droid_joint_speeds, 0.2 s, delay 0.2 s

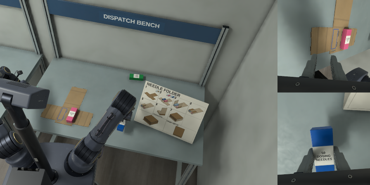R joints 28 23 4 116 -34 37 15, 369 -359 75, 0 0 -100, -23 -97 0, 39. L joints 32 39 19 87 5 67 -25, 478 235 139, -10 -62 -78, -12 -77 63, 29. Torso joints 575. Base. Camera -514 -381 1462, 64 -4 -77, 3 -100 8

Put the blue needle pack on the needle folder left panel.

[-0.58, 0.14, -0.01, 0.11, -0.14, -0.01, 0.69, 0.73, 0.00, 0.01, 0.00, -0.01, 0.00, 0.00, 0.00, 0.73, 0.000, 0.000, 0.000, 0.00]
